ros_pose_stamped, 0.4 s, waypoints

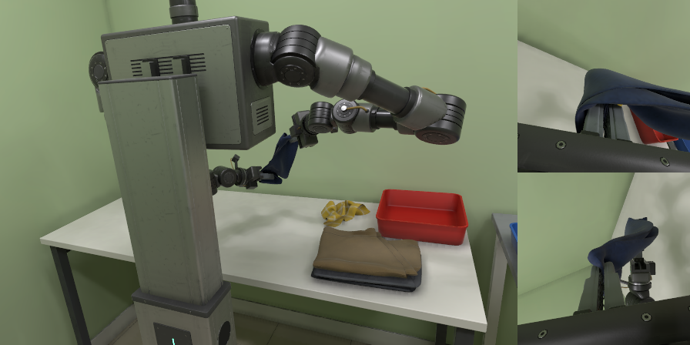R 437 -120 372, 63 64 -44, -31 -31 -90, 4. L 530 14 192, 81 -53 -26, -35 -78 51, 4. Base. Camera -715 -499 636, 87 39 -30, 39 -92 -8
right_pose: {position: {x: 0.4370, y: -0.1196, z: 0.3723}, orientation: {x: -0.783, y: 0.323, z: -0.202, w: 0.491}}
right_gripper: {position: 0.0041}
left_pose: {position: {x: 0.5297, y: 0.0139, z: 0.1918}, orientation: {x: 0.792, y: -0.007, z: 0.514, w: 0.329}}
left_gripper: {position: 0.0040}
base: {forward: 0.0000, left: 0.0000, turn_left: 0.000}

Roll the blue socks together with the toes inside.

right_pose: {position: {x: 0.4226, y: -0.1239, z: 0.3568}, orientation: {x: -0.782, y: 0.313, z: -0.199, w: 0.501}}
right_gripper: {position: 0.0019}
left_pose: {position: {x: 0.5302, y: 0.0138, z: 0.1965}, orientation: {x: 0.780, y: 0.098, z: 0.460, w: 0.413}}
left_gripper: {position: 0.0000}
